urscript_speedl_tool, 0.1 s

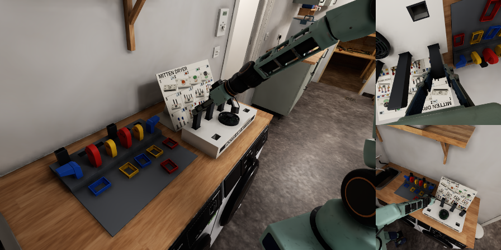R 89 427 725, -51 76 40, -62 0 -79, 33. Base. Camera 604, 5 58 81, 100 -9 0

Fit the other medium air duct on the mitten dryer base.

speedl(in_tool([-0.016, 0.000, -0.019, 0.00, 0.00, 0.00]), a=5)
rq_move(172)
set_base([0.000, 0.000, 0.00])
